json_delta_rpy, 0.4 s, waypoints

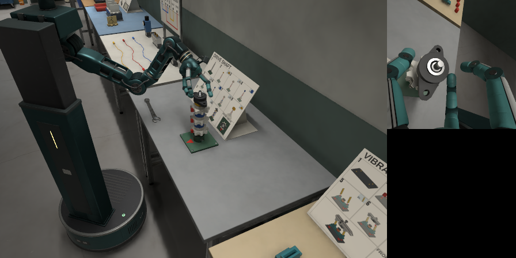R 41 -592 260, -74 -31 -59, -48 86 15, 60, tips 0 -78 152, 24 14 153, -8 5 153. Base. Camera -900 -857 839, 76 21 -62, 27 -96 1

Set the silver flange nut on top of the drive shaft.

{"arm": {"position": {"x": 123.1, "y": 50.4, "z": 57.7}, "rotation": {"roll": 1.6, "pitch": -1.5, "yaw": 6.0}, "grip": 0.40, "thumb": {"thumb_x": 0.0, "thumb_y": -0.3, "thumb_z": -0.1}, "index": {"index_x": 0.2, "index_y": 0.1, "index_z": 0.0}, "middle": {"middle_x": 0.0, "middle_y": 0.2, "middle_z": 0.1}}}
